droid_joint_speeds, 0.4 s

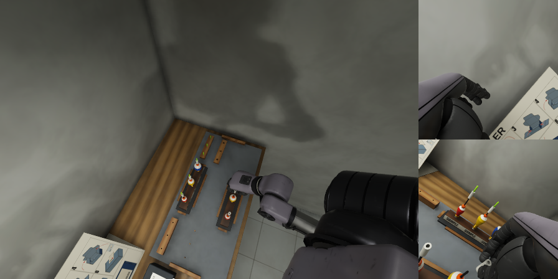R joints -47 9 133 7 -47 -5, 230 -281 215, 4 -2 -100, 99 17 4, 1, tips 15 39 124, 21 57 125, 5 53 125, -12 42 59, -27 39 54. L joints 3 26 131 21 -94 17, 450 340 395, 0 0 -100, -100 0 0, 96, tips 15 12 123, 26 -105 124, 5 -106 125, -16 -106 122, -40 -102 103. Torso joints 751. Base. Head -54 60. Camera 199 -54 987, 29 -40 -87, -81 -58 0

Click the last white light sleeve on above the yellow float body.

[-0.01, -0.04, 0.01, 0.00, -0.01, -0.03, 1.00, 0.000, 0.000, 0.000, 0.000, 0.000, 0.000, 0.000, 0.000, 0.000, 0.000, 0.000, 0.000, 0.000, 0.000, 0.000, 0.00, 0.00, 0.00, 0.00, 0.00, 0.00, 0.00, 0.000, 0.000, 0.000, 0.000, 0.000, 0.000, 0.000, 0.000, 0.000, 0.000, 0.000, 0.000, 0.000, 0.000, 0.000, 0.000, 0.000, 0.000, 0.000, 0.00, 0.00]
